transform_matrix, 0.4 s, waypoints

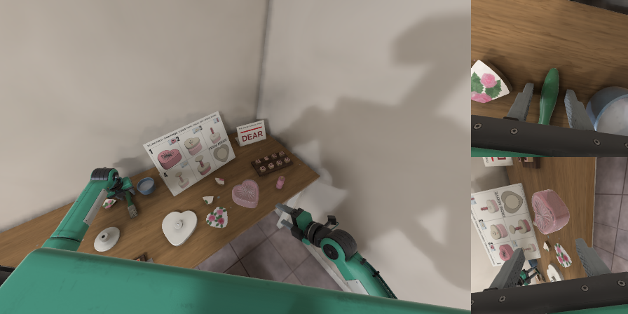R 419 -137 151, 59 61 -53, -37 -38 -85, 75. L 491 615 14, 13 12 -98, 67 -74 1, 46. Base. Camera 131 10 779, 67 8 -74, 12 -99 0
right matrix: 0.717 -0.369 0.592 0.419 -0.698 -0.379 0.608 -0.137 0.000 -0.848 -0.529 0.151; gripper: 0.075
left matrix: 0.726 0.674 0.135 0.491 0.664 -0.739 0.116 0.615 0.178 0.005 -0.984 0.014; gripper: 0.046
base: 0.000 0.000 0.000

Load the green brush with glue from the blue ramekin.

right matrix: 0.713 -0.363 0.600 0.419 -0.701 -0.377 0.605 -0.137 0.007 -0.852 -0.523 0.152
left matrix: 0.725 0.675 0.136 0.491 0.665 -0.738 0.113 0.615 0.177 0.008 -0.984 0.014
base: 0.001 0.000 -0.001
